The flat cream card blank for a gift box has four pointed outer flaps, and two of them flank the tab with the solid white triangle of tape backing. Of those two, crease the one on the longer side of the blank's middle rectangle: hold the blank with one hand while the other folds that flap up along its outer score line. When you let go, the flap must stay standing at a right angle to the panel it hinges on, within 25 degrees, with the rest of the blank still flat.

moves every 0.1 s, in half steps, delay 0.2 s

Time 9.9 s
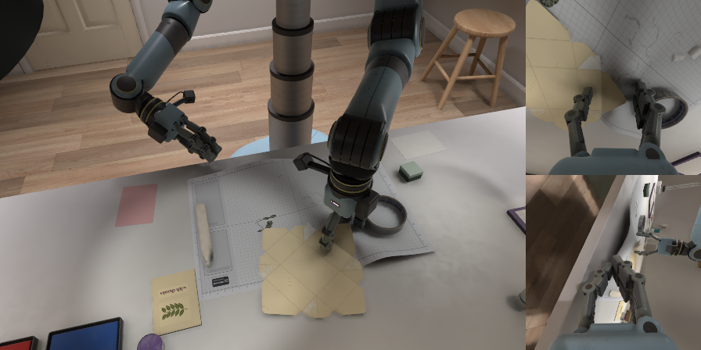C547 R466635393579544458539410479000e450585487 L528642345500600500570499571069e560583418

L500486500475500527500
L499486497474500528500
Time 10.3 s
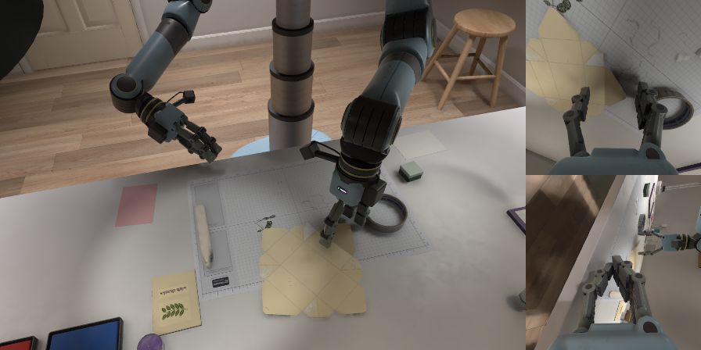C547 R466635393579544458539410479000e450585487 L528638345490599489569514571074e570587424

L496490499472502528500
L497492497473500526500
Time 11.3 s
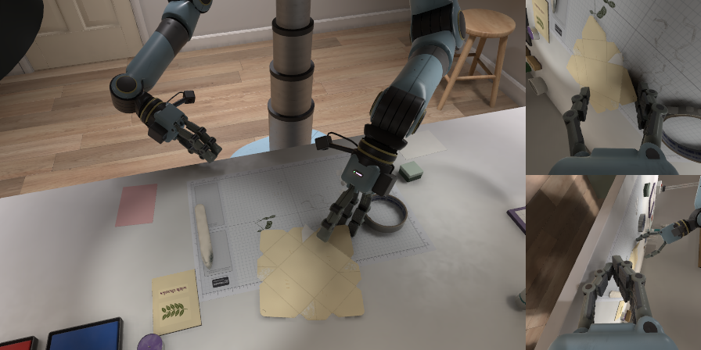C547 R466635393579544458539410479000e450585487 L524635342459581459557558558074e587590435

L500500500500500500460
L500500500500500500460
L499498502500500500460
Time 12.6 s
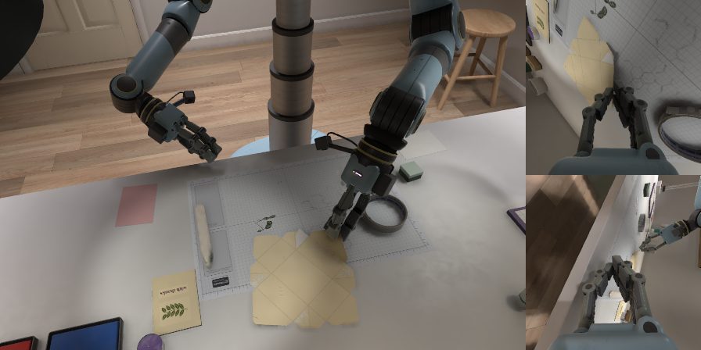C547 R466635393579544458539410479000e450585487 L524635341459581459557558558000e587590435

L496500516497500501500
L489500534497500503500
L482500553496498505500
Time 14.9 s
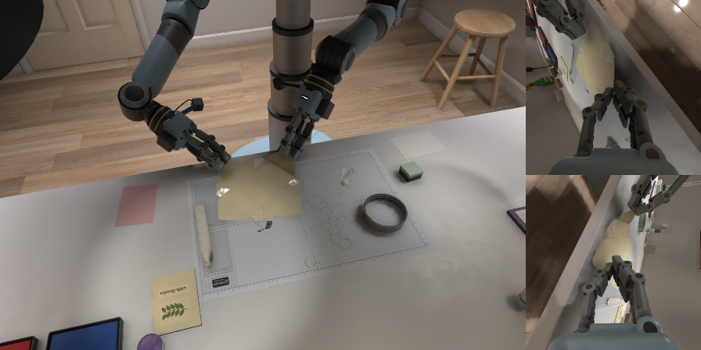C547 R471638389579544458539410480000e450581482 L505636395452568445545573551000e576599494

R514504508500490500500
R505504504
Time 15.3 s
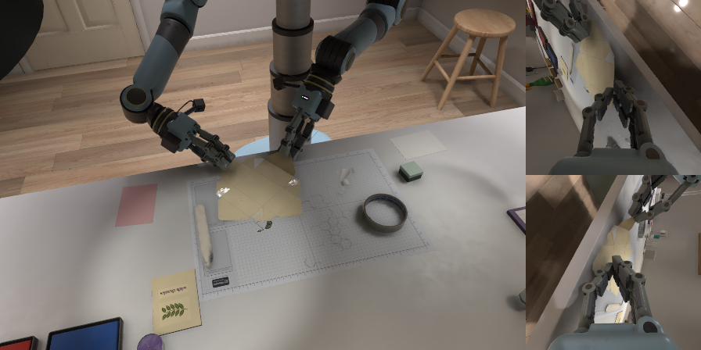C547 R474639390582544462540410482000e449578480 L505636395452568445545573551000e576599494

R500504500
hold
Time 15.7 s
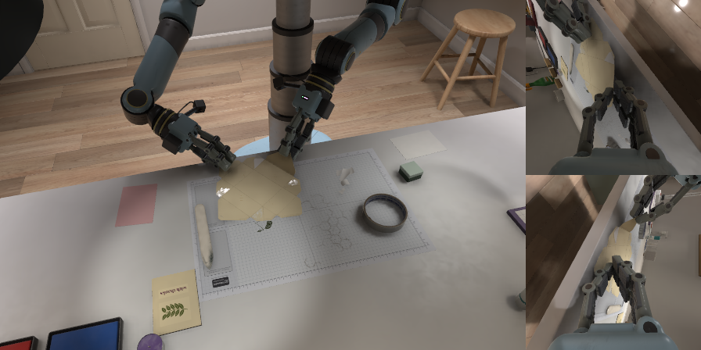C547 R474639390582544463540410482000e449577479 L505636395452568445545573551000e576599494

R500504500
hold
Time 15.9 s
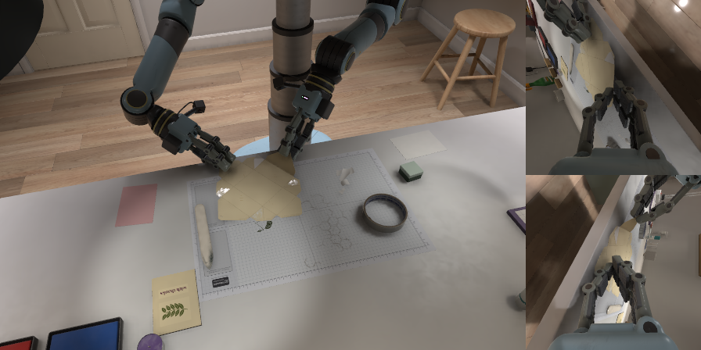C547 R474639390582544463540410482000e449577479 L505636395452568445545573551000e576599494

hold
hold
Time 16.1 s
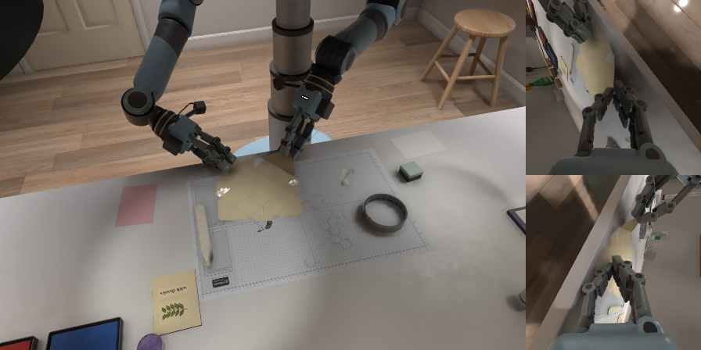C547 R474640390582544463540410482000e448577478 L505636395452568445545573551000e576599494

R500500500502500501500
R502502501503500503500
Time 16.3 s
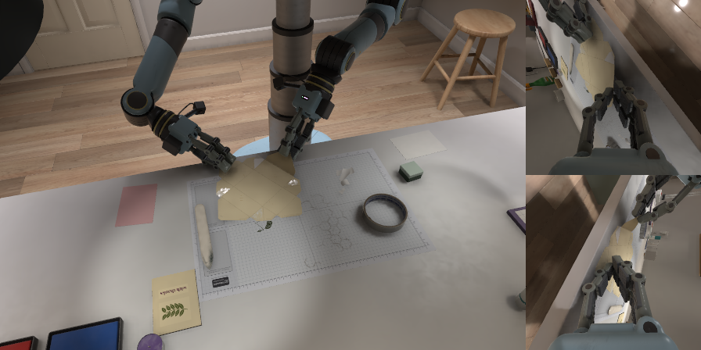C547 R474640390582544462540410482000e448576478 L505636395452568445545573551000e576599494

R502502501
R501504503
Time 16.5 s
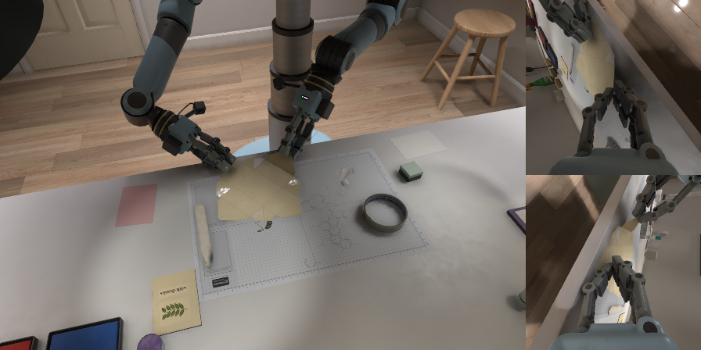C547 R474640390582544463540410481000e448576478 L505636395452568445545573551000e576599494

R498504499
R498504499
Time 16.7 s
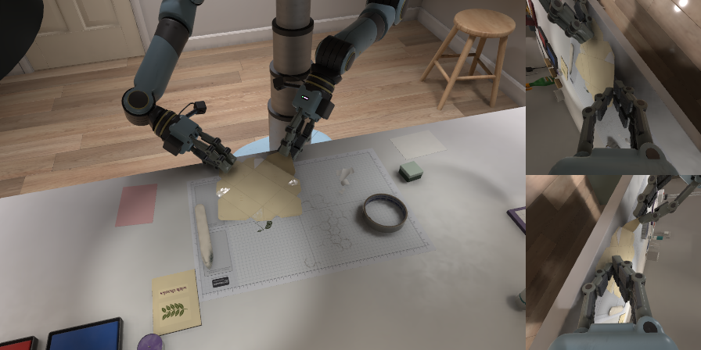C547 R474641390581545463541411481000e449577478 L505636395452568445545573551000e576599494

hold
R499504502
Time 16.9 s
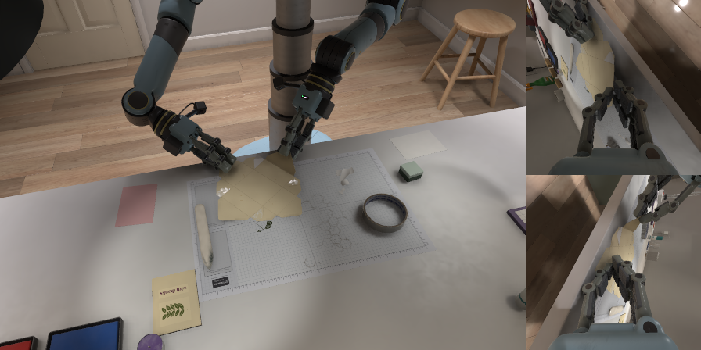C547 R474641390581545463541411481000e448576478 L505636395452568445545573551000e576599494

hold
hold
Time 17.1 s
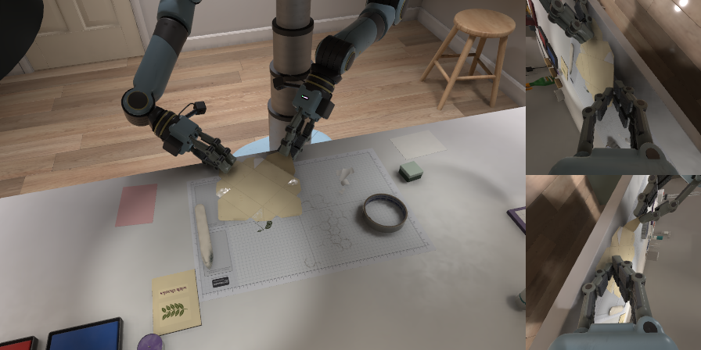C547 R474641390581545463541411481000e448576477 L505636395452568445545573551000e576599494

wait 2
R502496501499500497500
R504490500498500495500
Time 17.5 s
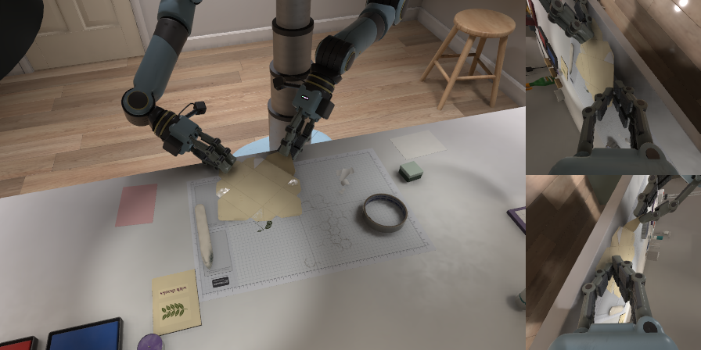C547 R474641390581545463541411481000e448576478 L505636395452568445545573551000e576599494

L493498506
L487498512
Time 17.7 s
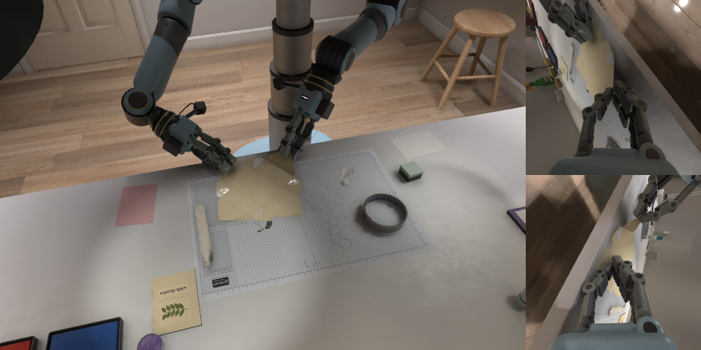C547 R474641390581545463540411481000e448576478 L505636395452568445545573551000e576599494

L484500513
L487500512
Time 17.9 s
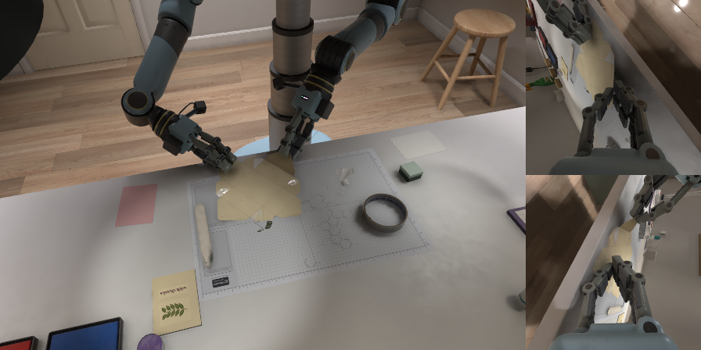C547 R474640390582543463539410482000e448576478 L505636395452568445545573551000e575599494

R500502500501500503500 L493500508
R497506501
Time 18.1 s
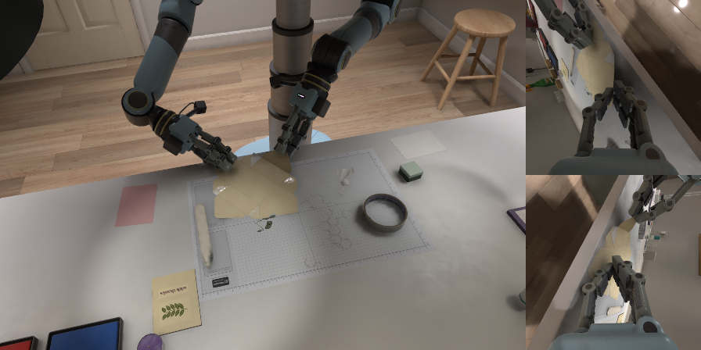C547 R474640390582543463539410482000e448576478 L503636397452568445545573551000e573599496

R497506501501500503500
R497502501
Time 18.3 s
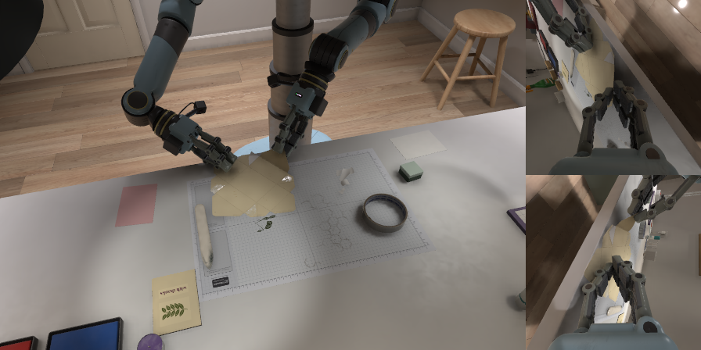C547 R474640390582544463540410482000e448576478 L502636398452568445545573551000e571598498

hold
hold
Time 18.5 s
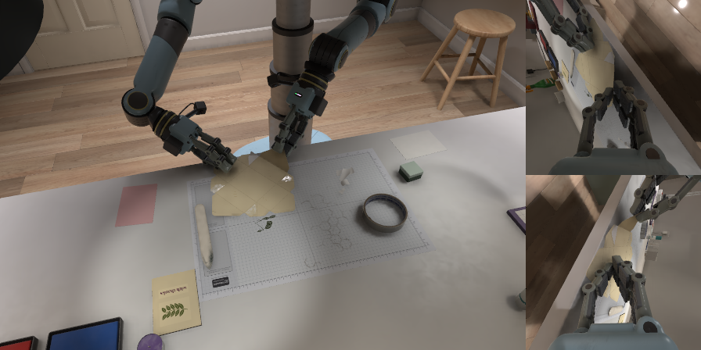C547 R474640390582544463540410481000e448576478 L502636398452568445545573551000e571598498

hold
R500502500
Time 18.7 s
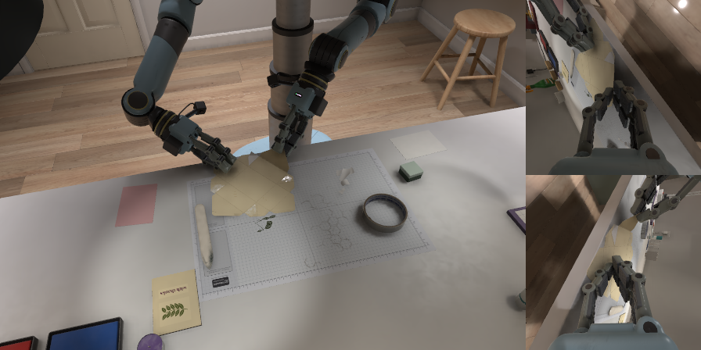C547 R474640390581545463541411481000e448576478 L502636398452568445545573551000e571598498

hold
R500504500
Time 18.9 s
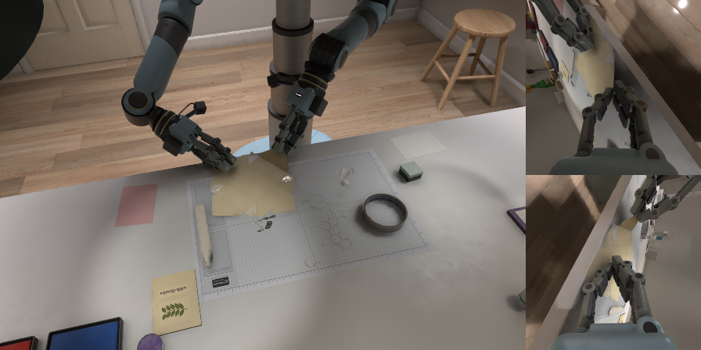C547 R474641390581545463541411481000e448576478 L502636398452568445545573551000e571598498

hold
hold
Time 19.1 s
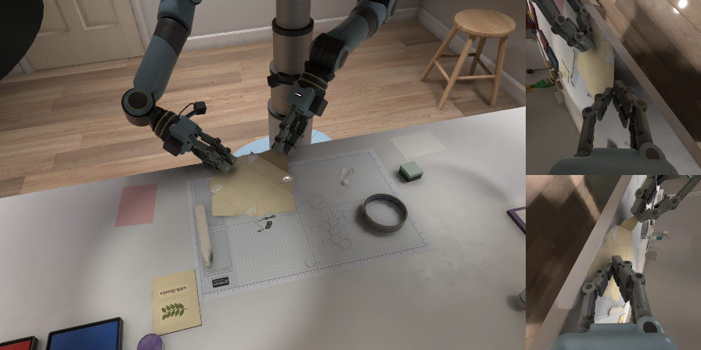C547 R474641390581545463540411481000e448576478 L502636398452568445545573551000e571598498

hold
hold
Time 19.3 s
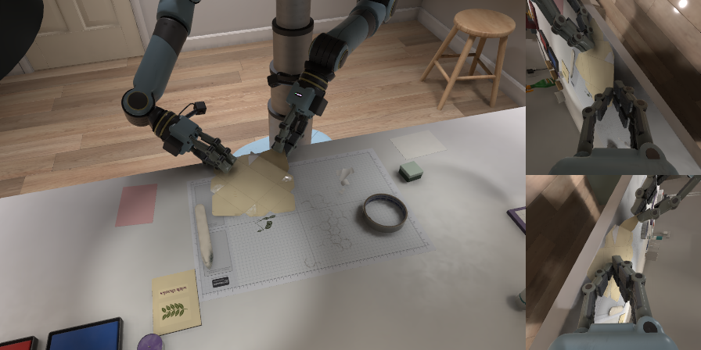C547 R474641390582545463541411481000e448575477 L502636398452568444545573551000e571598498

R500502500
hold
hold
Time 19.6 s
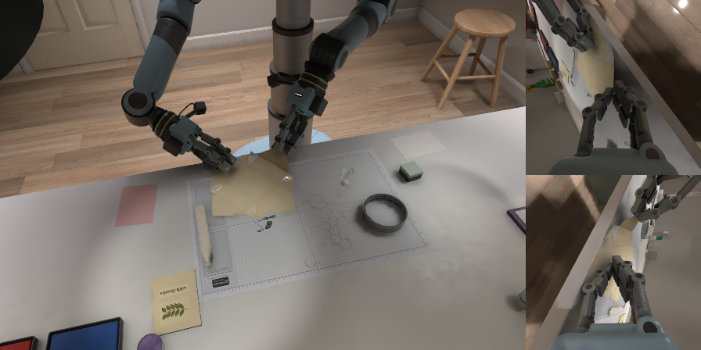C547 R474641390581545463541411481000e448575477 L502636398452568445545573551000e571598498

L499496497509500493500
L497494497517500485500
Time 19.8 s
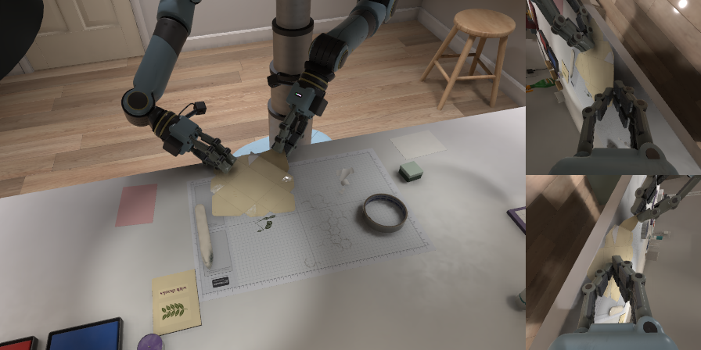C547 R474641390581545463541411481000e448576477 L502636398452568445545573551000e571598498

L494492493523500479500
L492492493526500478500
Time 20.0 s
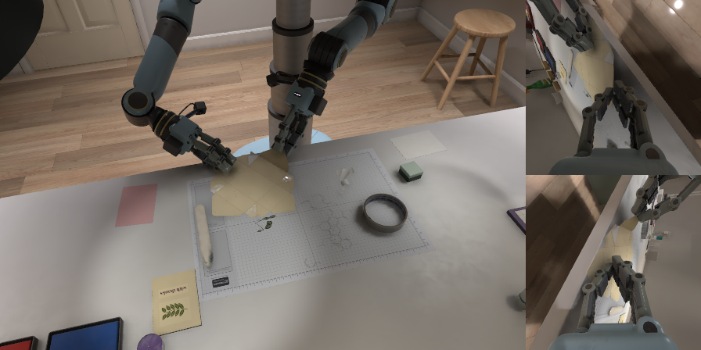C547 R474641390581545463541411481000e448576477 L502635397454572447547570554000e570599497

L493492491529500475500
L495494492529500475500
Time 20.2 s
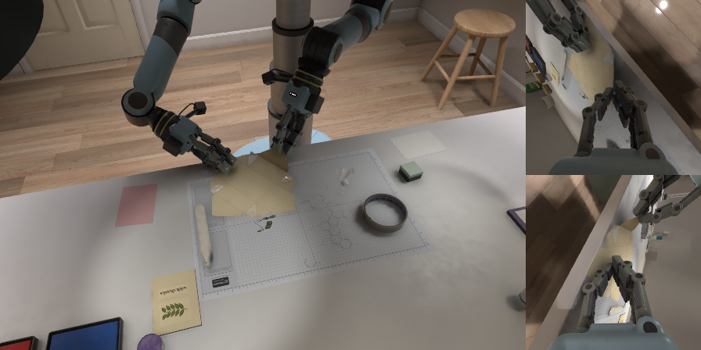C547 R474641390581545463541411481000e448576477 L501635397460579454552561560000e566600493

L493494491529500475500
L493494491529498475500
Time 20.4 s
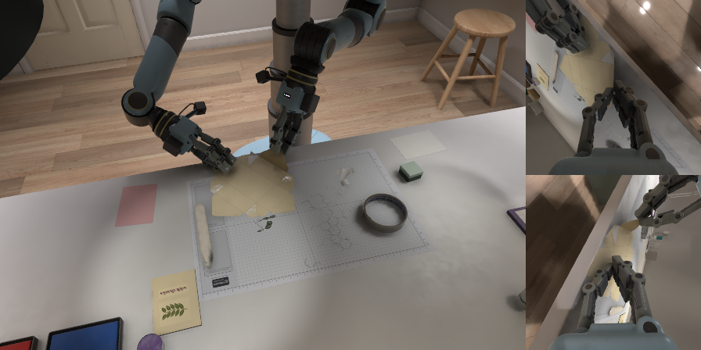C547 R474641390581545463541411481000e448576477 L500634396468587463557549565000e560601486

L493496491529498475500
R501504503 L493496491529498475500
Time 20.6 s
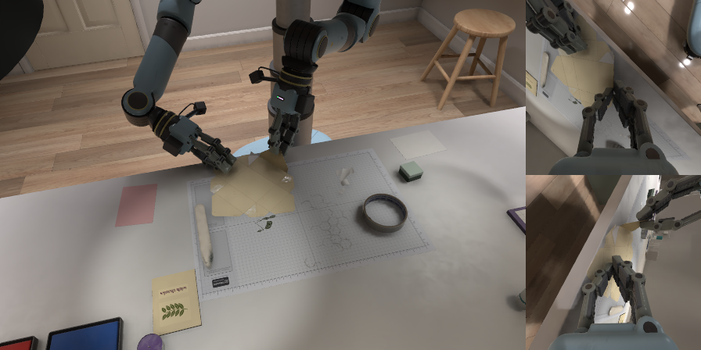C547 R474641390581545463541411481000e448576477 L500634395476593472561537570000e555602479

L493496491529500475500
L493498491527500474500
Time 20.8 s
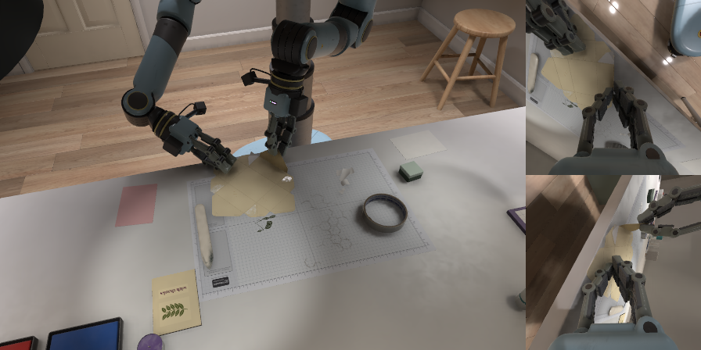C547 R474641390581545463541411481000e448576477 L499633394484597482564524573000e549601472

R501502503 L493498491523498479500
L495498492517498485500
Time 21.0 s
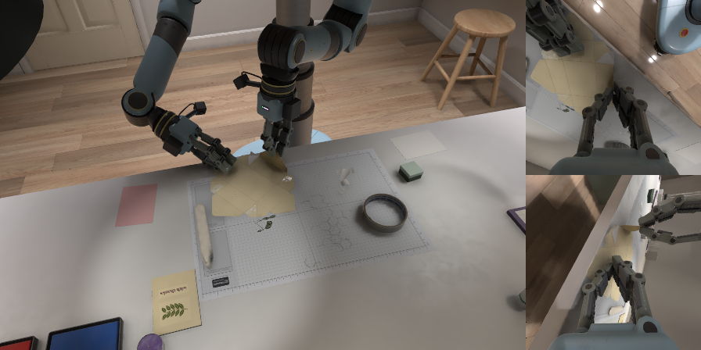C547 R474641390581545463541411481000e448576477 L498633393493600493566510575000e544600464

L500498496510500491500
hold
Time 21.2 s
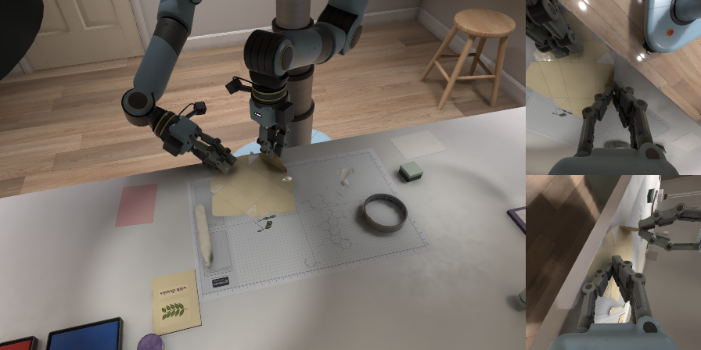C547 R474641390581545463541411481000e448576478 L497633392501600501566499575000e539598458

hold
hold
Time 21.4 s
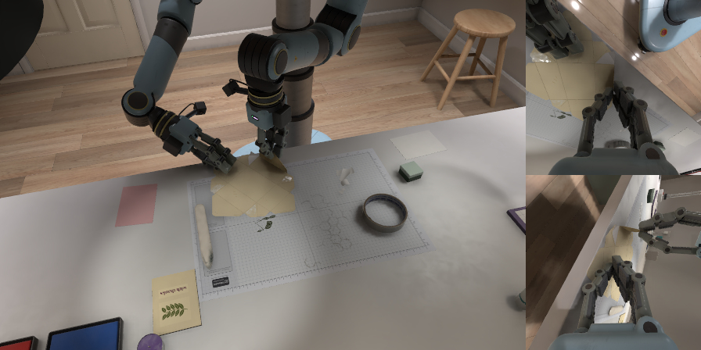C547 R474641390581545463541411481000e448576478 L497633392503600504566494575000e538597454

R499504502 L500500500
L500502500
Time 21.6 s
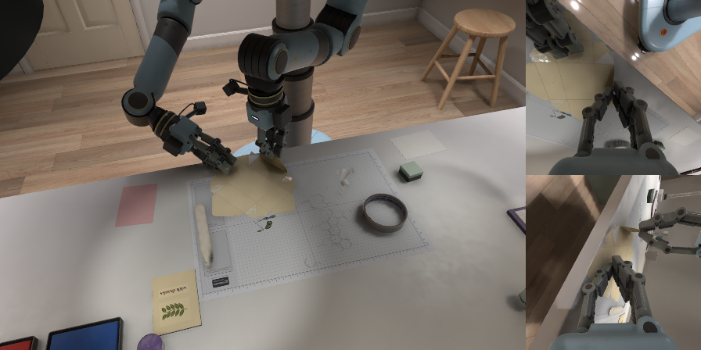C547 R474641390581545463541411481000e448576478 L497633392503600504566495575000e538597454

L500504500
L500506500
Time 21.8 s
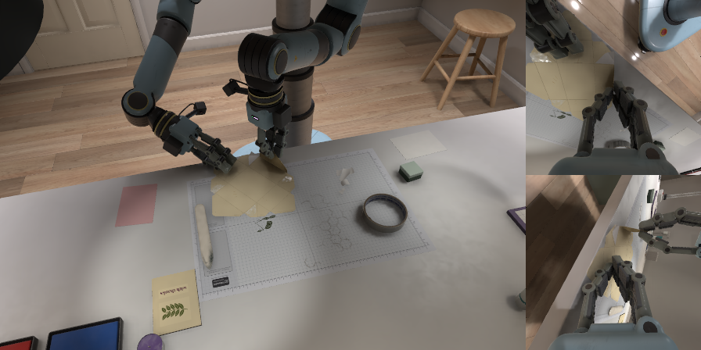C547 R474641390581545463541410481000e448575477 L497633392503600504566495575000e537597454

L500506500
R499502502 L500506500
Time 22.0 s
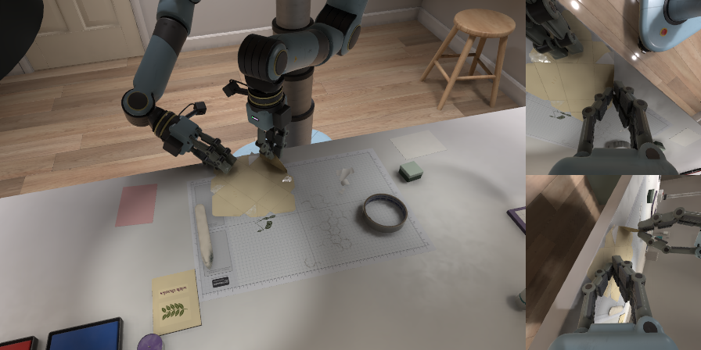C547 R474641390582545463541411481000e448575477 L497633392503600504566495575000e537597454

hold
hold
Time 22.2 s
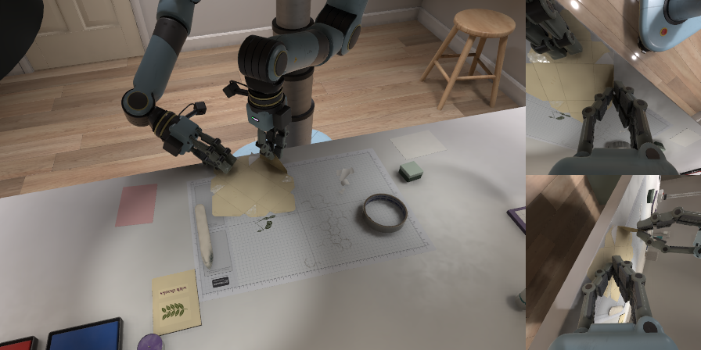C547 R474641390581545463541411481000e448575477 L497634392504600504566495575000e538597455

R501504503
hold
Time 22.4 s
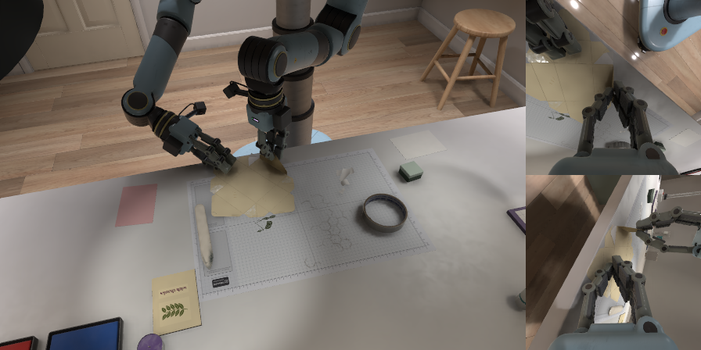C547 R474641390581545463541411481000e448575477 L497634392504600504566494575000e538597455

hold
R499496502 L500500500
R496488505501500498500 L501496498
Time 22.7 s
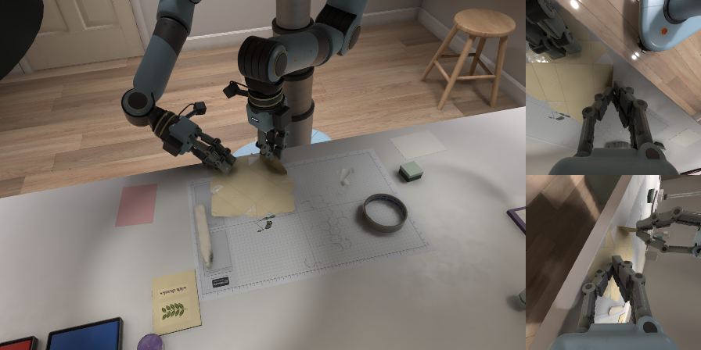C547 R474641390581545463541411482000e448575477 L497634392504600504566495575000e538597455

R486478509499500497500 L507496488
R473470513 L513496473
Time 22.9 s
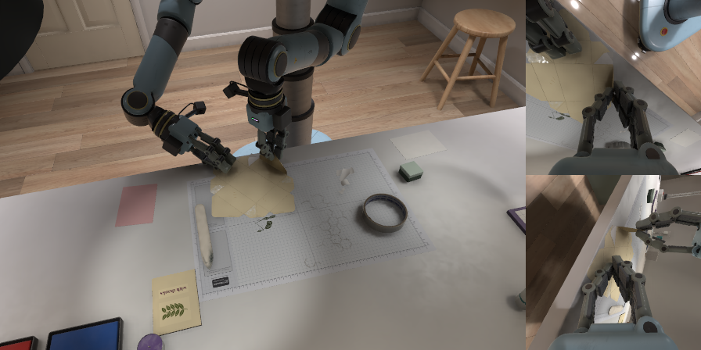C547 R474640390581545463541411481000e448576478 L497634392504600504566495575000e538597455

R460462519 L522498455
R451456522 L530498439500502500500
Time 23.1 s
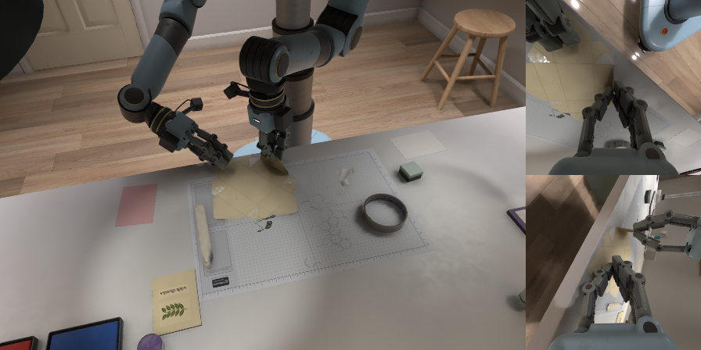C547 R472638391582544463540410481000e449579480 L498634390504600504566495575000e538597454

R445452526 L537498428500504500500
R444452528 L538498425
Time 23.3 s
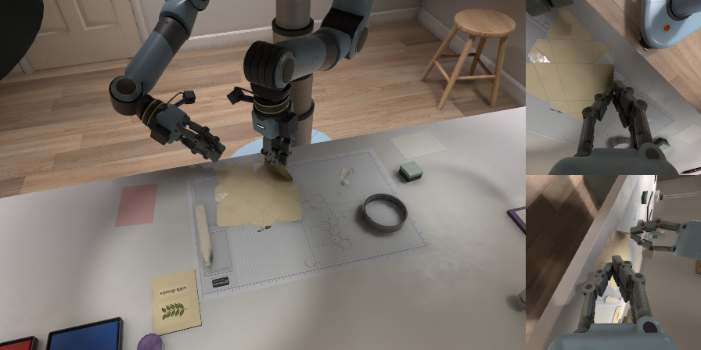C547 R467633393582544463540410481000e449582484 L501634385504600504566494575000e540596449

R445458526 L538498425497502501500
R453466522 L538498425497502501500
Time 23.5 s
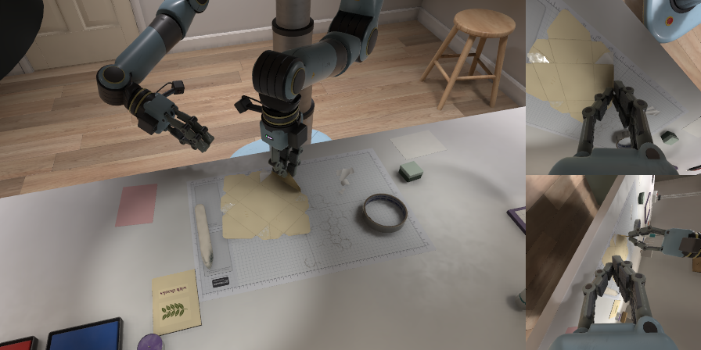C547 R463629395581544463540410481000e448584487 L504634379504600505567494574000e544595442

R464474516 L540498425499504502500
R476482512 L540498425
